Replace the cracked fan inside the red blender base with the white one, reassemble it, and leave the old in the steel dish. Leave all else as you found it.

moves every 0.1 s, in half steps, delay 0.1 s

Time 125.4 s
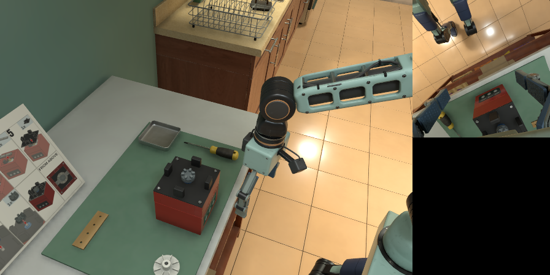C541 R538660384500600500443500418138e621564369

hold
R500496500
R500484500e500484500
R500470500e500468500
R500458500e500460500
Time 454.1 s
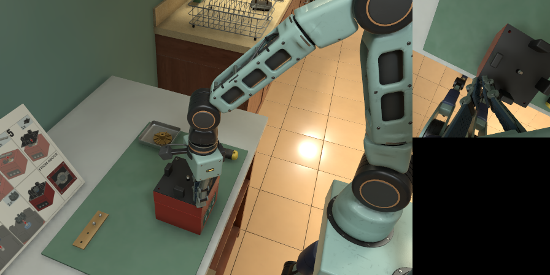C541 R505671388500600500463500593007e569541383

R500500500500450500508
R500500500500406500500e503502518
R500500500500386500500
R500500500500384500500
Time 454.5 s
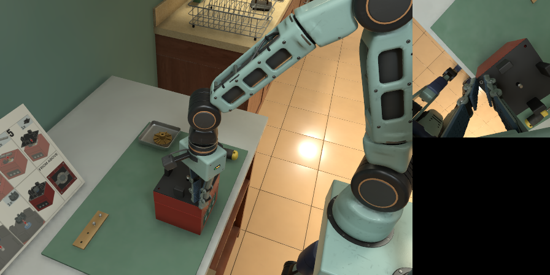C541 R505671388500600500425500566016e569541385

R500500500500384500500
R500500500500382500500e504504526
R500500500500382500500
R500500500500382500500
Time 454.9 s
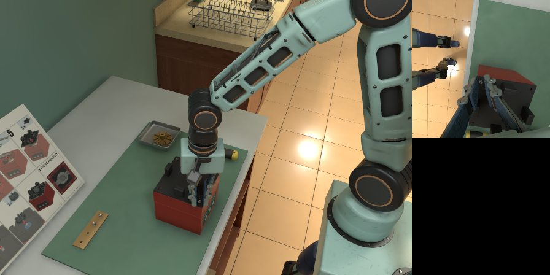C541 R505671388500600500401500483016e570542389

R500500500500382500500e504508533
R500500500500382500500
R500500500500384500500
R499500498500384500500e504514539
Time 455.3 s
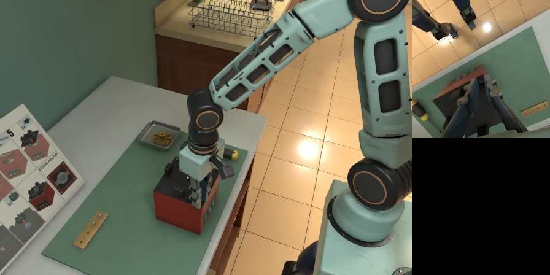C541 R505671388500600500452500412016e570543396

R500500500500384500500
R501500502500384500500
R500502500500384500500e503522552
R500502500500384500500
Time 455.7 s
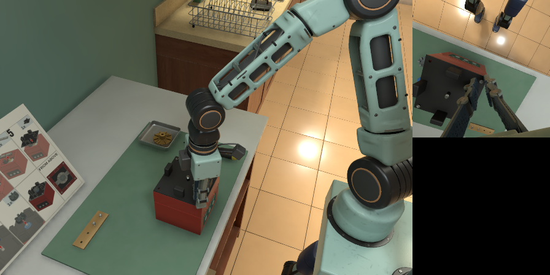C541 R505671388500600500527500404016e572547404

R500500500500382500500
R500500500500382500500e502536559
R500500500500384500500
R500500500500384500500
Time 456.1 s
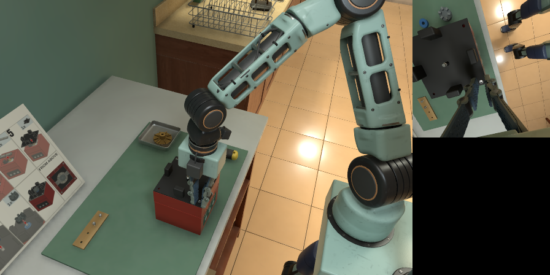C541 R505671388500600500596500471016e572553417

R499500498500384500500e498548555
R500500500500384500500
R501502502500384500500
R500502500500382500500e495552547
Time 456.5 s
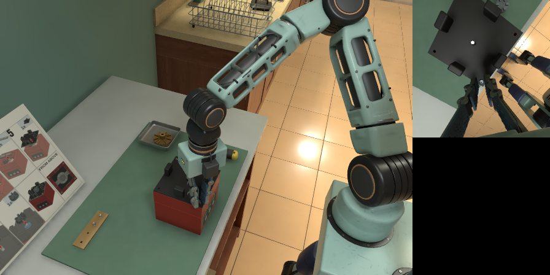C541 R505671388500600500583500556016e572563429

R499502498500384500500
R500502500501384502500
R500500500501384502500e492552535
R500500500500398500485
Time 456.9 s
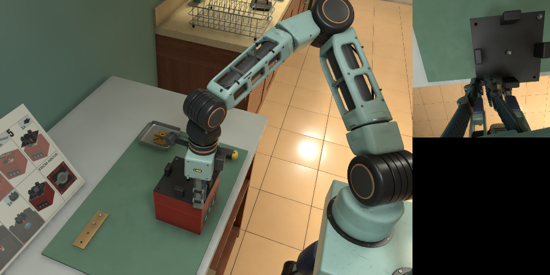C541 R504671388499600500509500600016e571574438

R500502500500482500500
R500502500500570500500
R500500500502610499500e503454469
R500500500499616498500
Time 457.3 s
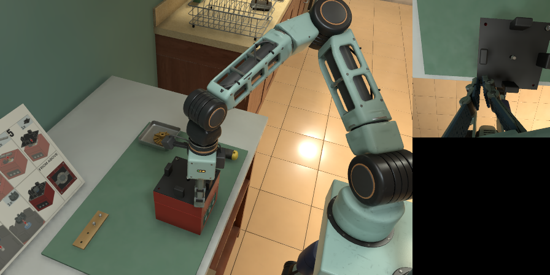C541 R504671388500600500504500600008e571576440

R502500499500618500500
R502500499500618500500
R499500498500618500500e503450452
R499500498499616498500
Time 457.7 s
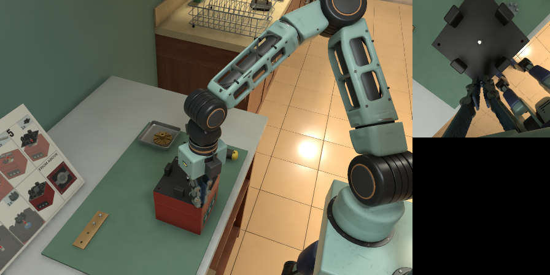C541 R505671388500600500586501550008e572565431

R499500498499618498500
R499500498502618499500e498456445
R499500498502616499500
R499500498500616500500
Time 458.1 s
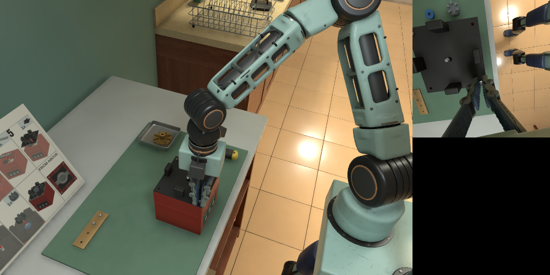C541 R505671388500600500593500464008e572555420

R499500498500616500500
R499500498500616500500e497472448
R497500499500616500500
R497500499500616500500
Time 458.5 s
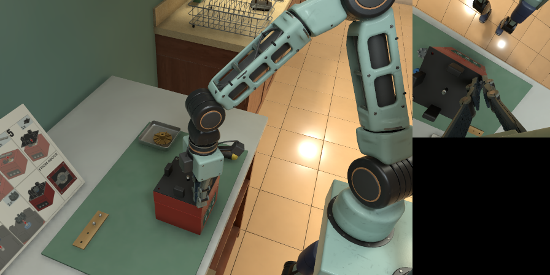C541 R505671388500600500531500405008e571548407

R497500499500616500500e498484456
R498500501500618500500
R498500501500618500500
R498500501500618500500e497490469
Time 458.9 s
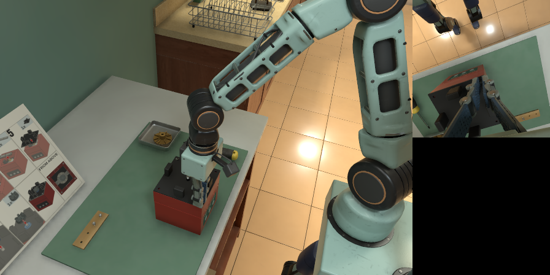C541 R505671388500600500446500416008e571544397

R500500500500616500500
R500500500500616500500
R500500500500616500500
R500500500500616500500
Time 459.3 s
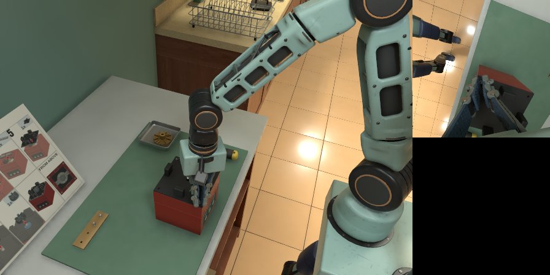C541 R505671388500600500401500489008e570542390

R500500500500618500500e495498483
R500500500500618500500
R500500500500616500500
R500500500500608500500
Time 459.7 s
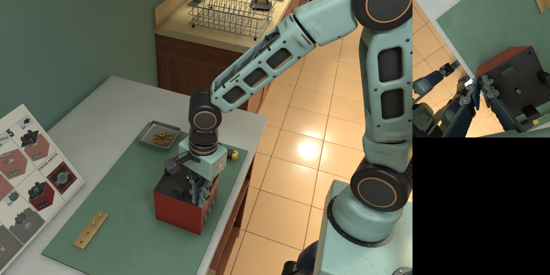C541 R505671388500600500429500570008e569541386

R500500500500568500500
R500500500500524500500
hold
hold
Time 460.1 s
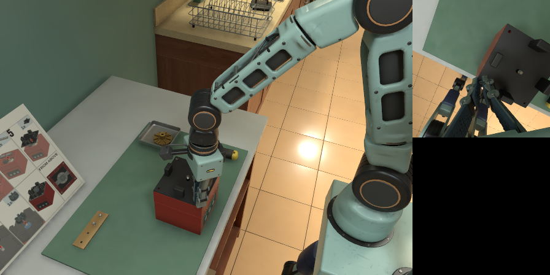C541 R505671388500600500464500593008e569541383

R500500500500450500510
R500498500500400500508e504502520
R500500500500382500500
R498500501500384500500
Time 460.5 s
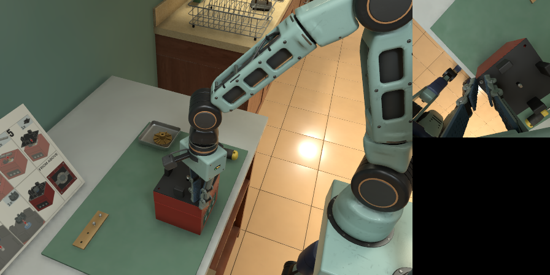C541 R505671388500600500425500566016e569541385

R500500500500384500500
R500500500500384500500e504506526
R500500500500382500500
R500500500500384500500
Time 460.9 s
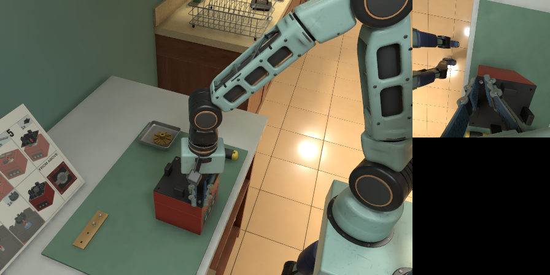C541 R505671388500600500401500483016e570542389

R500500500500382500500
R500500500500382500500e503510535
R500500500500382500500
R500500500500384500500
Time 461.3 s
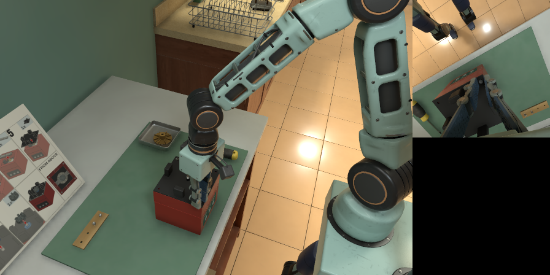C541 R505671388500600500452500413016e570543396

R500500500500384500500e504516543
R500500500500384500500
R501502502500384500500e505522552
R500500500500382500500
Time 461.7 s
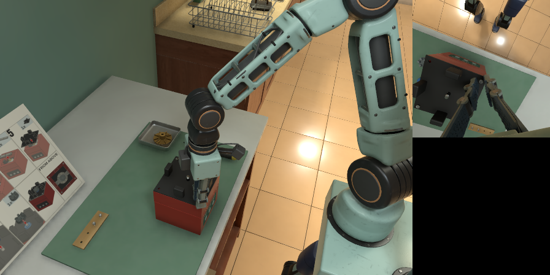C541 R505671388500600500537500407016e571547405

R500500500500382500500
R500500500500384500500e502534559
R499502498500384500500
R500502500500384500500
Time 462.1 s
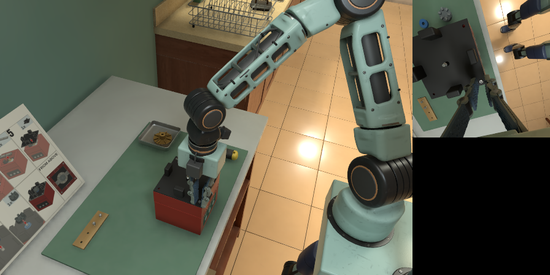C541 R505671388500600500596500471016e572553417

R500500500500384500500e500546556
R500500500500382500500
R500500500500382500500
R500500500500384500500e497552546
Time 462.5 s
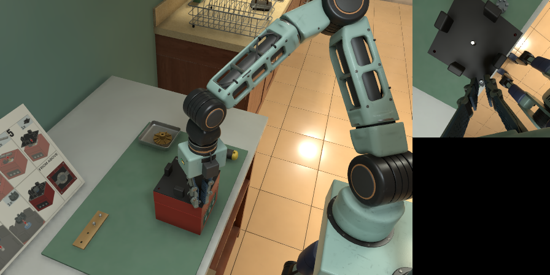C541 R505671388500600500583500556016e572563429

R500502500500384500500
R500504500500384500500
R500502500500384500500
R499502498500400500484e495546530
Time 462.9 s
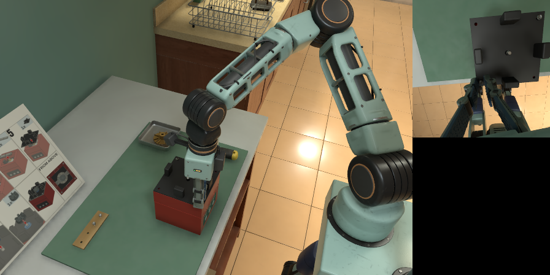C541 R504671388500600500509500600016e571574438

R500502500500482500500
R500502500500570500500
R500500500500610500500e507452469
R500500500500618500500
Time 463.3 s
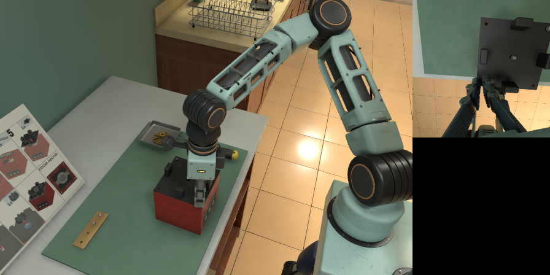C541 R505671388500600500515500599008e570576440

R500500500500618500500e504450460
R500500500500618500500
R500500500500618500500
R500500500500618500500
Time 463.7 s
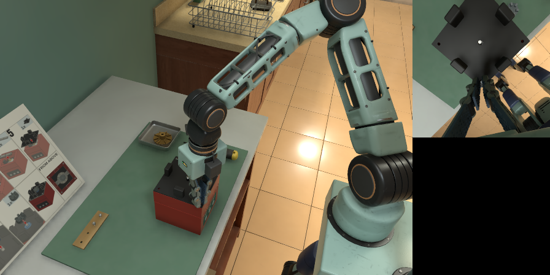C541 R505671388500600500586500551008e572565431

R499500498500618500500e499456449
R499500498500618500500
R499500498500618500500
R499500498500616500500
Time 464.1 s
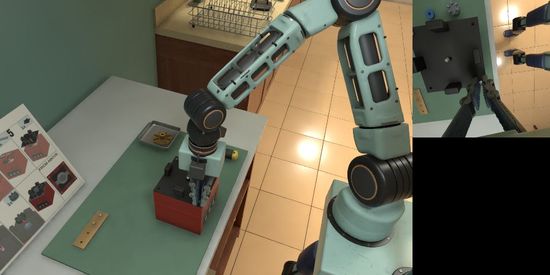C541 R505671388500600500594500465008e572555419

R499500498500616500500e499470447
R499500498500616500500
R499500498500616500500
R500500500500616500500e496480457
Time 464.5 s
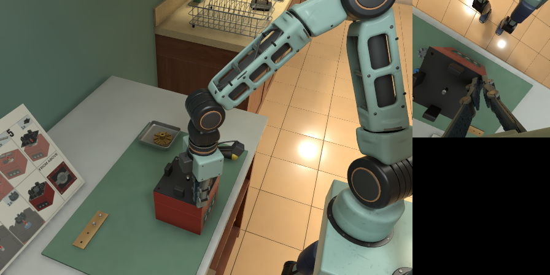C541 R505671388500600500531500405008e571548407

R500500500500616500500
R500500500500618500500
R500500500500618500500
R500500500500618500500e497492471
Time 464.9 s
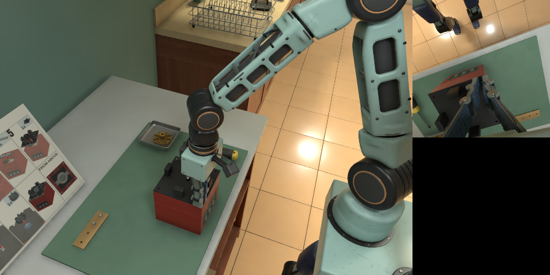C541 R505671388500600500456500410008e570544397

R500500500500618500500
R500500500500618500500
R500500500500616500500
R500500500500616500500
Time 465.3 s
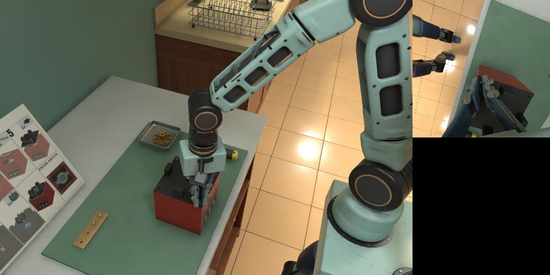C541 R505671388500600500401500489008e569542390

R500502500500618500500
R500502500500618500500e499498486
R500502500500618500500
R500502500500610500500
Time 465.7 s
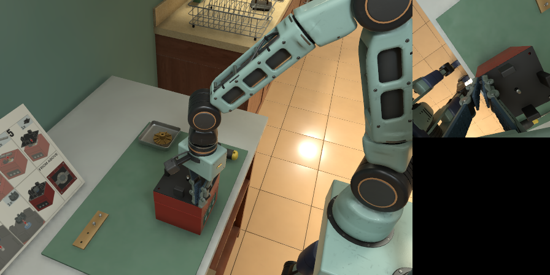C541 R505671388500600500421500562008e569541385

R500502500500568500500
R500502500500524500500
hold
hold
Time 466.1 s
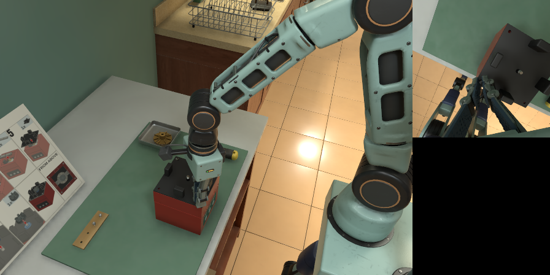C541 R505671388500600500464500593008e568541383

R500500500500498500510
R500498500500498500508
hold
hold
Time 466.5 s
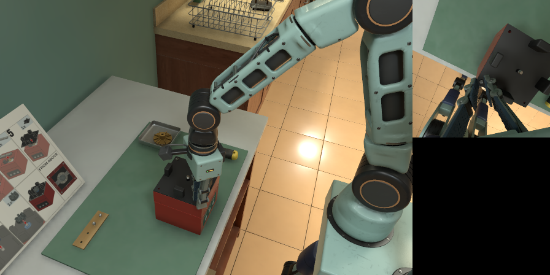C541 R505671388500600500463500593016e569541383

hold
hold
R498474501500478500500
R490450502500454500500
R468446500500428500500
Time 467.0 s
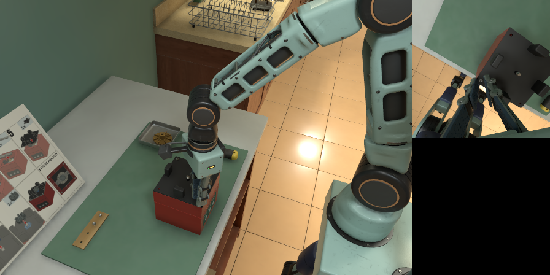C541 R504669388500600500457500590016e570540382

R442454501500404500500
R424474504500394500500e460520539
R418492504500392500500e443532552
R415506503500392500500
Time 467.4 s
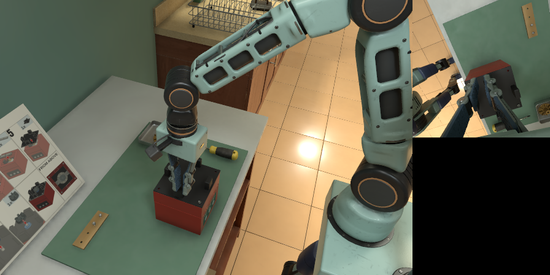C541 R491659389500600500406500535016e567542386

R416516500500394500500
R419522502500394500500
R420526503499392503500
R422532503499392503500e436566546
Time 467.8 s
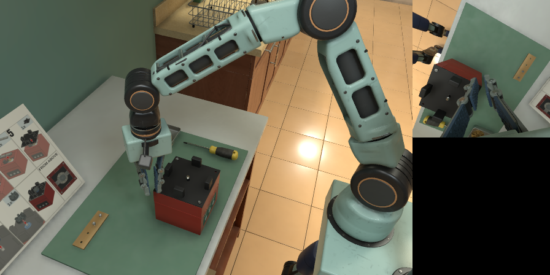C541 R473662389501600500411501455016e552552397

R422536503501394502500e437572542
R422540503501394502500e437576531
R425542501499392503500e442578521
R430546502499392503500e444582515
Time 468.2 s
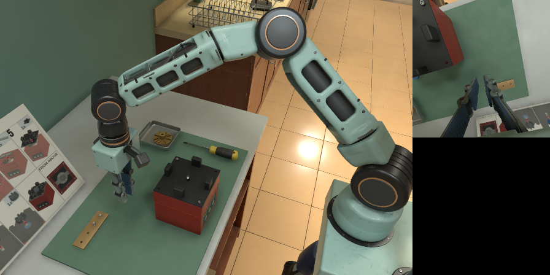C541 R455671390501600500471500404016e537569405

R432548503501392502500e447584508
R432554503501392504500
R438558501501392504500
R445564502501392502500
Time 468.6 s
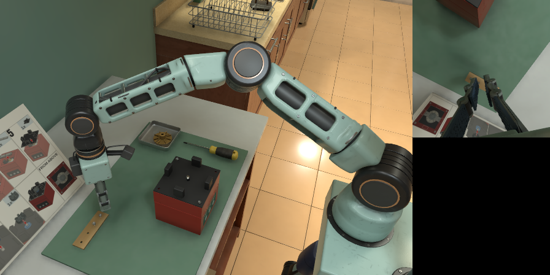C541 R441682391501600500551499414016e525588407

R453566501501400502500
R468562500501428502500
R480550499501460502500
R491532499501484502500
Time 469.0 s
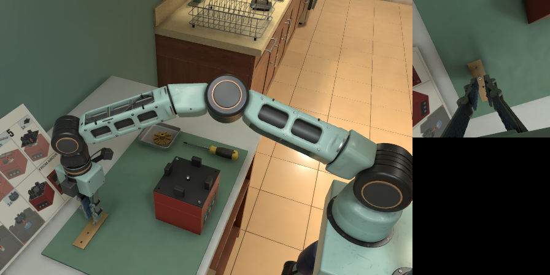C541 R432694391501600500591499458016e516605402

R497516499
R500506500
R500502500501500502500
hold
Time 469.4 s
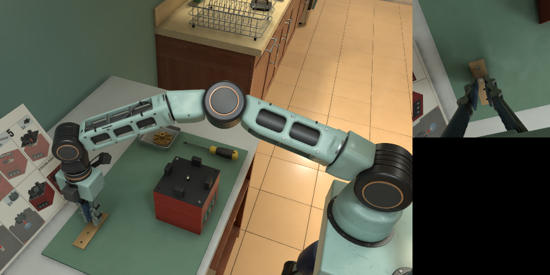C541 R431699391501600500593500464016e515608401

hold
R501508502
R500518500
R500518500e500516506
